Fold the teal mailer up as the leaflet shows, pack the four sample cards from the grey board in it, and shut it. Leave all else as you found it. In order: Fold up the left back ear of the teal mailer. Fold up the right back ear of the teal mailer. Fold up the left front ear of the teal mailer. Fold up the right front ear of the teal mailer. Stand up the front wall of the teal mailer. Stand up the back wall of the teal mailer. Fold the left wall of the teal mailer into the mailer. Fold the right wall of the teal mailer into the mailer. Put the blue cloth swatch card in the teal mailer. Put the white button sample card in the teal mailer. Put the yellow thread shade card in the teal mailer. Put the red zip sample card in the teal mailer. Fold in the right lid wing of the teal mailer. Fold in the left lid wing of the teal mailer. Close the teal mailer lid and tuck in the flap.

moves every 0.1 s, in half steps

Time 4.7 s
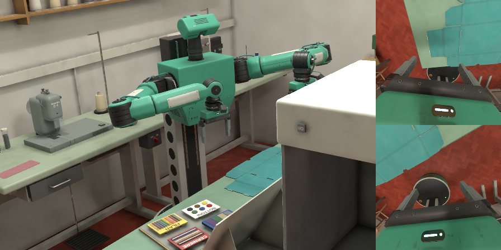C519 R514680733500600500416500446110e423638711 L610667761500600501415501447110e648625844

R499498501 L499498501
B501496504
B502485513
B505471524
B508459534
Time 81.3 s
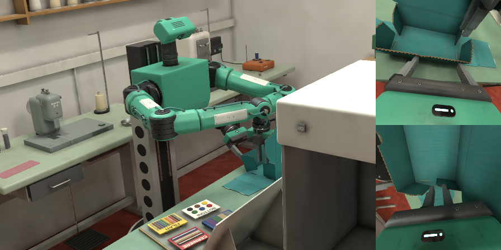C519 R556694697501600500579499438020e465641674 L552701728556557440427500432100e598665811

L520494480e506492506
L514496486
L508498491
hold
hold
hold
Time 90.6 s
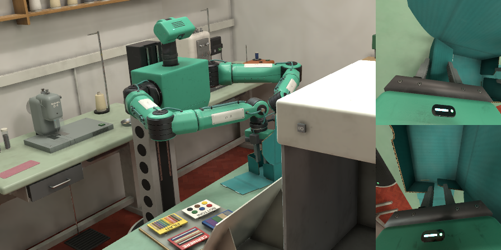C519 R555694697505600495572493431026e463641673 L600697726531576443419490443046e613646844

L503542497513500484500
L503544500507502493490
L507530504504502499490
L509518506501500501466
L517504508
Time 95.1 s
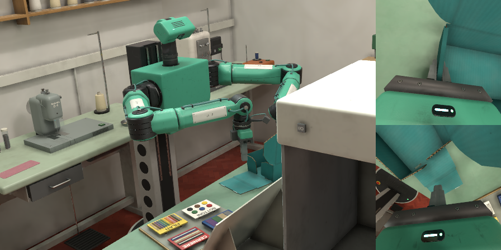C519 R537687688501600497513497401000e445638669 L603707728534579450417500444009e613648843

R473512476503536500500e470504496
R473514476501534499500e472498497
R472512478500534500500e472504497
R472512478501536501500e472510497
R472512478501536501500e476506499
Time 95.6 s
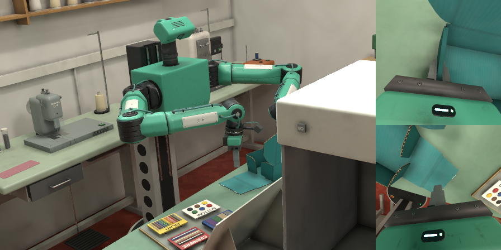C519 R529690682500600499478499402000e437639668 L603707728534579450417500444009e613648843

R474514478500536500500e473506499
R476516479500534500500e473510499
R476518479501534501500e480508500
R479522482501536501500e479510499
R483524483501536499500e482512499
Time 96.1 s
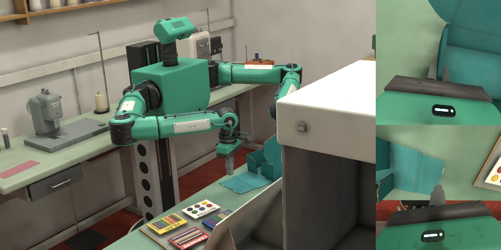C519 R522695676499600500446499416000e429641668 L603707728534580450417500444009e613648843

R487528485501536499500e486510500
R489532486501536501500
R491534489500534500500
R493544490500530500500
R493550493500524500500
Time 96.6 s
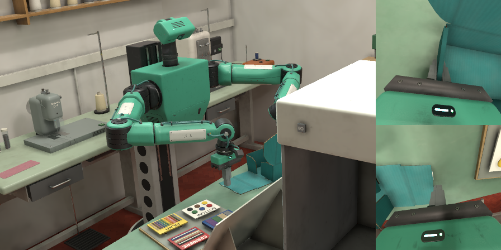C519 R519705672499600501422500438000e426645668 L603707728534579450417500444009e613648843

R497534497500512500500
hold
hold
hold
hold
R503508500
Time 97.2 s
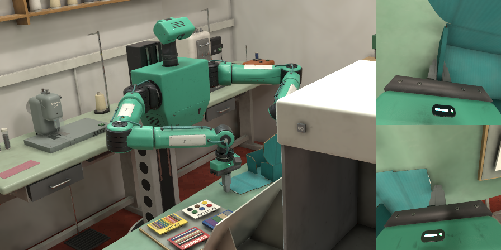C519 R518709671499600501418500442000e426647668 L603707728534580450417500444009e613648843

R509514503499500499500
R517508511
R527506518
R523506514
hold
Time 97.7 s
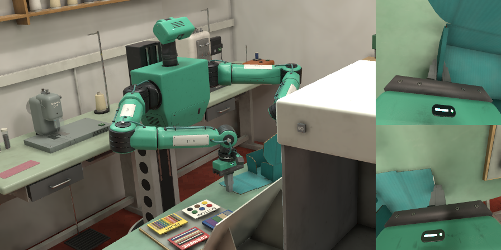C519 R521710673499600500418499443000e429648668 L603707728534580450417501444009e613648842

hold
R509504514501504496500
R506502520501506496500 L503520494
R507502521503504497500
hold
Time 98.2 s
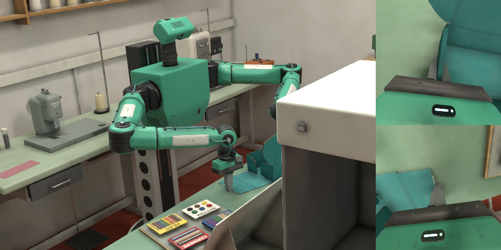C519 R520710673499600499416499446000e428648668 L603707728534580450417501444009e613648843

hold
hold
R506494514e506492500
R504484513504498496500
R507476510511498486500
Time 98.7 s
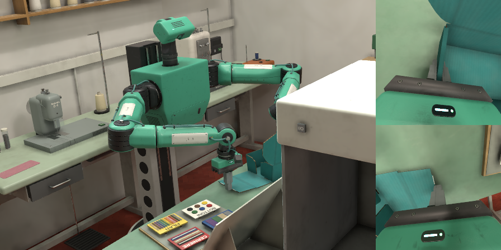C519 R520708674501600500416501446000e428646668 L603707728534580450417500445009e613648843

R510476513520498474500
R509476511522498469500
R509478511522500466500
R510480513521500467500
R511480511521498467500
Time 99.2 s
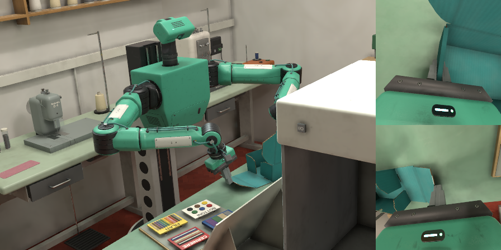C519 R522702675529594519421535449000e414648670 L603707728534579449416500445009e613648843

R511484511522498469500
R511488511521500470500
R517494514520500469500
R521496515518500470500
R516498510513500482500
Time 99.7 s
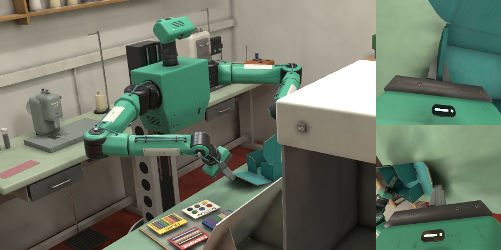C519 R526700678553578534435563457000e405653672 L603707728534580450417500444009e613648843

hold
hold
hold
R520478514
R540454528499502499500e532486490
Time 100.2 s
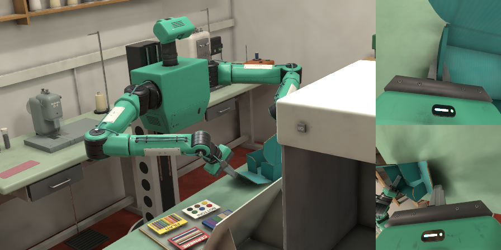C519 R529697680554576535436564458000e405653672 L603707728534580450417501444009e613648843

R555438535490510493500e532480490
R563436536482518487532e531480491
R558456532477522486500e530484493
R553480529476524485540e527488493
R545498525477524483540
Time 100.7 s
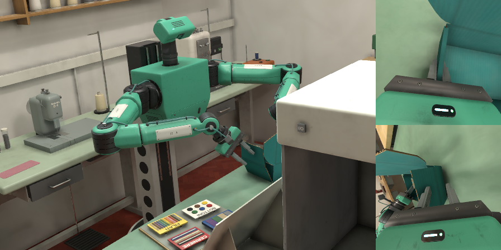C519 R542686688566575512435564458040e413648670 L603707728534579450417501444009e613648843

R538506521477522483540
R533514515479522485526
R530518515479522485500
R534516517477522486494
R537512519479520487485
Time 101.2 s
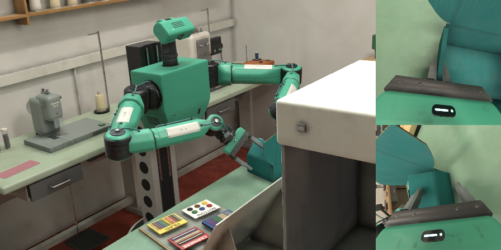C519 R553689693576562479436564458076e423654669 L603707728534579450417501444009e613648843

R534506520483512497500e564516501
R527506515486504509493e559496499
R521504513486502517500
R514506508487500518500
R507504504493500513500
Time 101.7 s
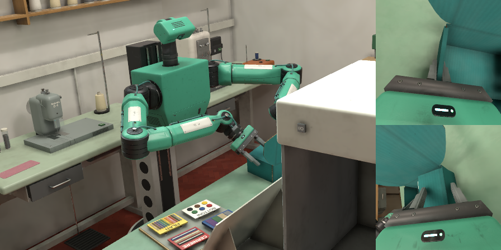C519 R558691697569565468429553453064e438655669 L603707728534580450417500444009e613648842

R501502501
hold
hold
R504504501493500513494
R506508503485500524491
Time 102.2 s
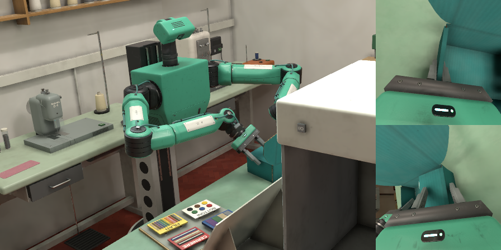C519 R559691697564568465425545452056e442653669 L603707728534580450417500444009e613648843

R507512504480498528500
R507514504482498530497e559472508
R504516504482500530500
R503520503483500528493
R501530501483500528500
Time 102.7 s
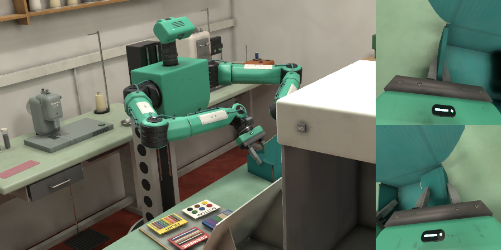C519 R559694697544576451417514446047e456647671 L603707728534580451417500444009e613648842

R501538504485498527495
R500546503490498518500
R501548501497498509490
R494534497500500503490
R491518497503500500490
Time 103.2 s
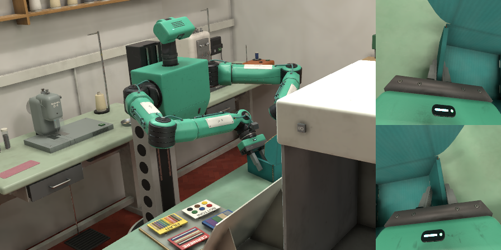C519 R557702696535576445416499446029e463648673 L603707729535580451418501443009e613648842

R487506493503500500466e482496493
R486500492
R493496496
R500494500500500500500
R501494501
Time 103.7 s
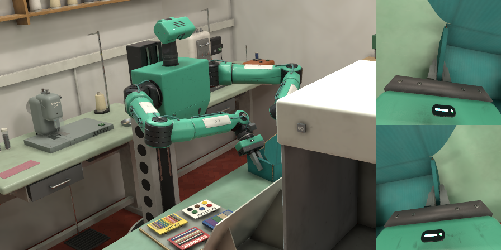C519 R555701694535576446416499445009e460647672 L603707729534580450418500443009e613648843

hold
hold
hold
R503500497501496499500 L497514500491494494500
R506502494501490499500 L492508506491488494500
R506502491503482500500 L482508516493480496500
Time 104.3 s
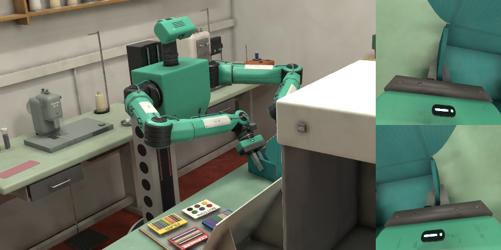C519 R556701693537576447418499442009e458647672 L603707729537579451420501440009e613648842

R508500491503478500500 L478510523493476496500
R510498493503478500500 L478510523493476496500
R511502494503480503500 L479512521493478496500
R507510499503488503500 L487516513493486496500
R501520501 L493522504e497514494
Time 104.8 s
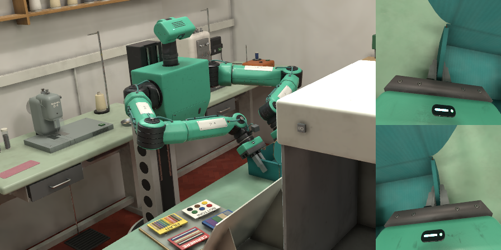C519 R559701691546576454430499428009e453647670 L598707734545579458432501427009e612650840

R500530503
R499540501503500500500 L497522500494498494500
R497546503e501518501
R497550503501500501510
R497548503503500500505
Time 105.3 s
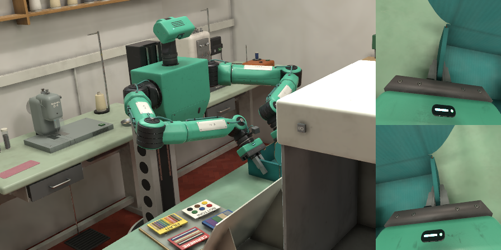C519 R559704691547576455431500428010e453648671 L598707735545580460433500426009e612649840

R499546501
R499542499
R500544497496502499500
hold
hold
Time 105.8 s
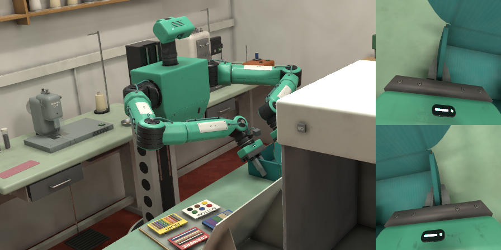C519 R559706692545580459431501427014e453648671 L598707735545579459432501426009e612650840

hold
hold
hold
hold
hold
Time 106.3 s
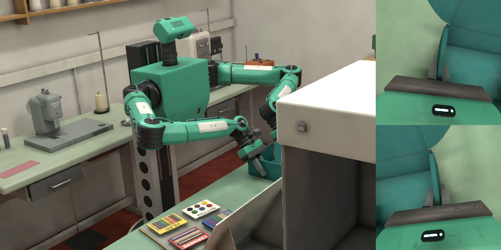C519 R558706692545580460432501427014e453648671 L598707735545579459432501426009e612650840

R501506493490502493512 L497518497
R501470493 L497514497
R501428493e497468497 Le499514501
R494402497493500496500e490448496 L499512499e499516499
R474412486496488504500e462450493 Le499512499
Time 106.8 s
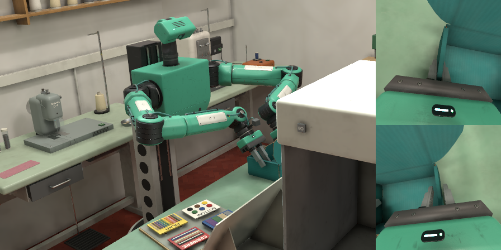C519 R558693691546578457432500427026e452642670 L598707735546579459432501426009e612650840

R453436468499476513500
R437462455500470514500
R427484454500470517500
R425492454500470517500
R425494454502470518500
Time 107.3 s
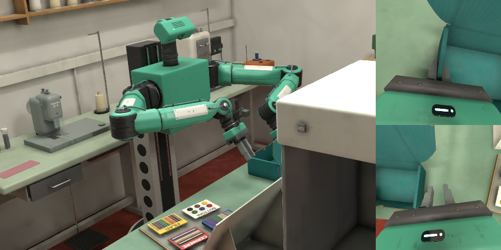C519 R541683681545584469454492411026e428636668 L598707735546579459432501427009e612649840

R425496451502470518500e422492508
R429498450500470517540
R442500443500470517540
R457502435500470520540
R475504425500470520540
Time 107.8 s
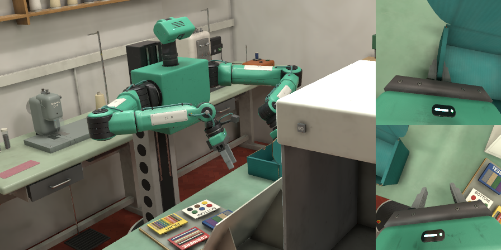C519 R524682665537591482484488402067e411635670 L598707735546579458432501427009e612649840

R489506417502470518534
R496508412502470518500
R499508412500470517500e544496493
R499508412499470518500e548492494
R498508411499470518500
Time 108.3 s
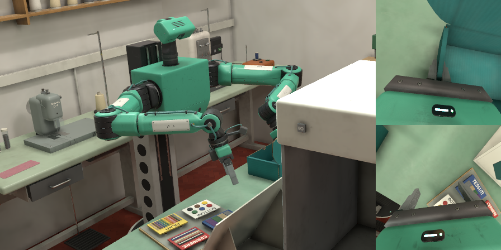C519 R523684641525597493515489402101e419634669 L598707735546579459432501427009e612649840

R498508411500470517500
R496510412500470517500
R488514418499470518500
R477516424499470518500
R463522432499470518500
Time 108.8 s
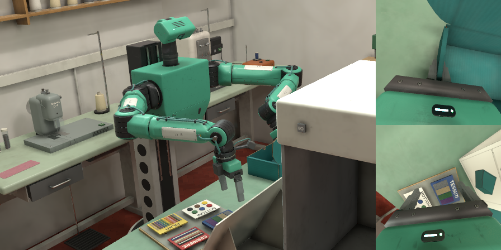C519 R520687617510600500545495411101e436635668 L598707735546579459432501427009e612649840

R454528444499472518500e538508504
R461522462499480513500e527504501
R477512478499488507500e517502503
R490506490499494504500
hold
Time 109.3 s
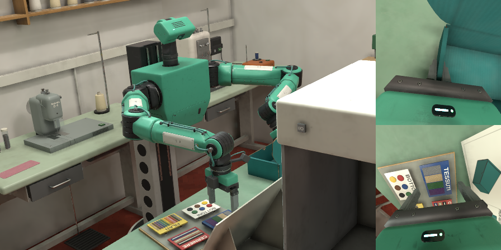C519 R512691607500600501559500419101e442636669 L598707735546579459432501427009e612649840

hold
hold
R499498501
hold
hold
R500498503
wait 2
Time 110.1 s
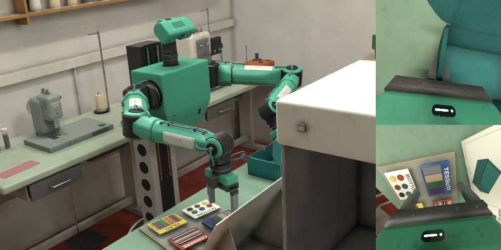C519 R512691607500600500559500419101e441636669 L598707735546579459432501427009e612649840

R500534506
R501566510
R501568507
R500550503
R499526504
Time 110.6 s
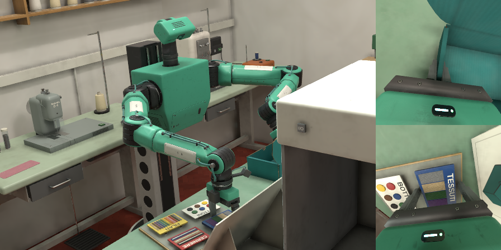C519 R512706608500600500559500419101e441643668 L598707735546579459432501427009e612649840

R500506503
hold
R499500501500500500470
R499500501
hold
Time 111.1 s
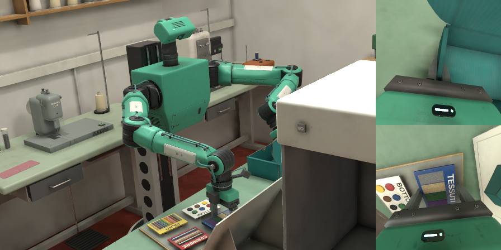C519 R512706608500600500559500419084e441643668 L598707735546579459432501427009e612649840

hold
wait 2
R503458503500516500500
R507422507500532500500e507462501
R520416520500536500500
R533428535500536500500
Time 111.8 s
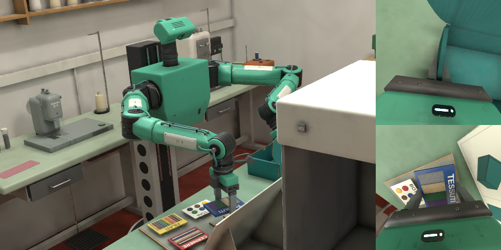C519 R515691611500600500539500408084e441637669 L598707735546579458432501427009e612649840

R539442549500536500500
R540454562500536500500
R530468572500536500500e493480501
R518482582500536500500
R508488589501536499500
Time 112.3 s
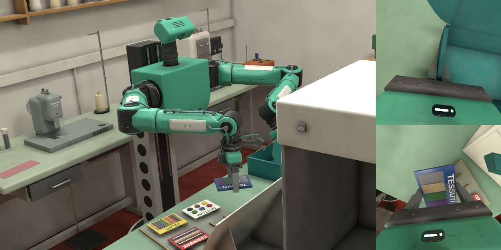C519 R522682630500600499505499400084e438631669 L598707735546579459432501427009e612649840

R502494592501536499500
R501498593501536499500
R501498593503536500500e479490502
R501496593503536500500
R504496593500536500500
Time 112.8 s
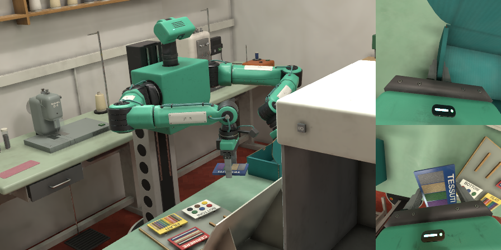C519 R523682656500600500470500405084e430629669 L598707735546579459432501427009e612649840

R511498589500536500500
R523498582503536500500
R542500572503536500500
R559500563501536499500e561490504
R570498560501534499500e574486508
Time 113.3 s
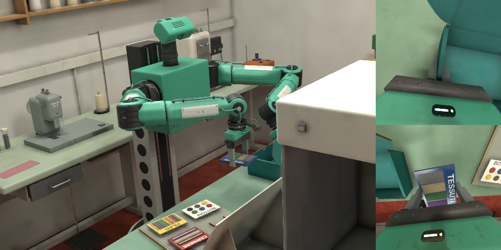C519 R533682676500600500439500421084e438628669 L598707735546579459432501427009e612649840

R574498559500530500500e584488512
R578500563500518500500e588492516
R580500567
R578500569
R577500570
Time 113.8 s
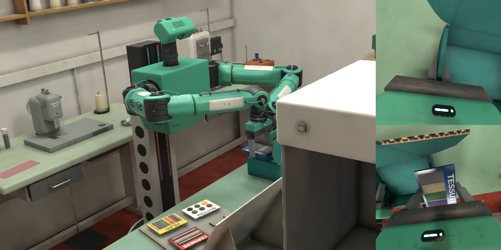C519 R555682694499600500431499428084e462626674 L598707735546579459432501427009e612649840

R577500573e587498535
R574508570e584500537
R558538555e568518531
R540572536501500499500e550536521
R519592518
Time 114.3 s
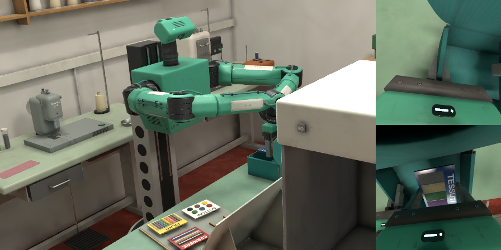C519 R571693709499600500431500428084e481629683 L598707735546579459432500426009e612649840

R503596506
R497578500
R497552500
R497528500
R497514500500500500515
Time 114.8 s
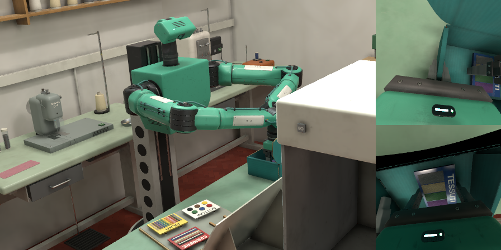C519 R571709709500600500431500428084e483639683 L598707735546579459432500426009e612649840

R500506500
hold
hold
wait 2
R499458499501496499500e497472500
R497414497501492499500
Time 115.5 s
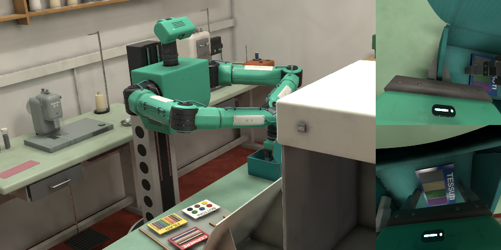C519 R571706709500600500431500427099e483637683 L598707735545579459432501426009e612649840

R493394493500490500500
R484402487500488500500
R463428466500488500500
R437458444500490500500e435480469
R423478436500490500500e423486467
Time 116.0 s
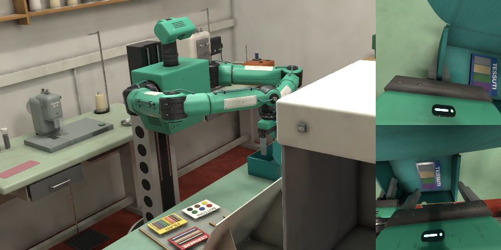C519 R563684702500600500439500420099e472626678 L598707735546579459432500426009e612649840

R422488434500490500500
R423496436500486500500
R427496440499480501500
R430496445500472503500
R433498448501466501500e432506486
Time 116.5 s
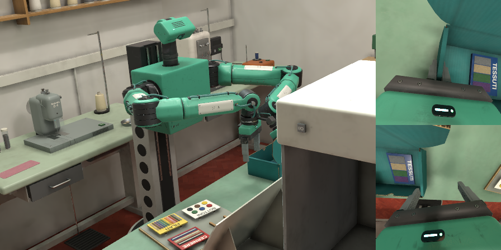C519 R542682685500600500455500411099e450627671 L598707735546579459432501426009e612649840

R435500450500466500500e436500491
R436498448499466501500
R436498448499464501500
R439500445499464501497
R443502441499464501500
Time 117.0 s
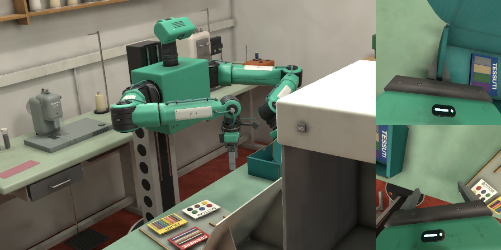C519 R524682670500600500488500401098e431629669 L598707735546579459432501426009e612649840

R447504440500464500500
R450508437500464500500
R451510435499466501500e467506502
R453508434499466501500e469502503
R453508434499464501500e472506503
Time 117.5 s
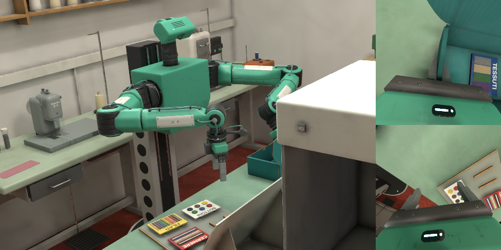C519 R511684652500600500522500402096e419632669 L598707735546579459432501426009e612649840

R450514437500464500500e472510503
R450520440500464500500
R450526445499464501500
R453528451499468501500
R466520464499476501500
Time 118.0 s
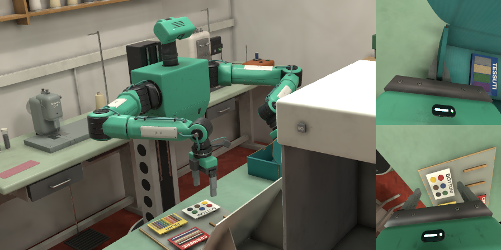C519 R497690636500600501553500415096e410636670 L598707735546579459432501427009e612649840

R480510480500486500500
R493504493500494500500
hold
R500498503
hold
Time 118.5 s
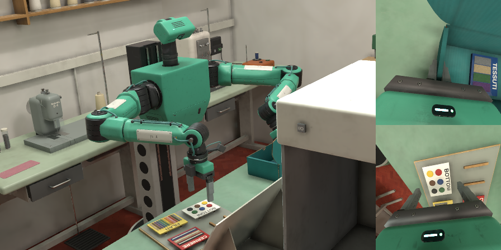C519 R494692633500600501559501419096e409636671 L598707735546579459432501427009e612649840

hold
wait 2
R503498503
hold
R501500501
hold
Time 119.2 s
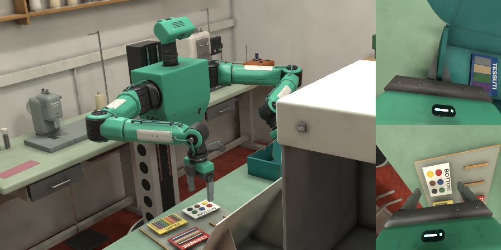C519 R494692633500600501559501419096e409636671 L598707735546579459432501427009e612649840

hold
R499530501
R494560500
R496562499
R499548501e503508500
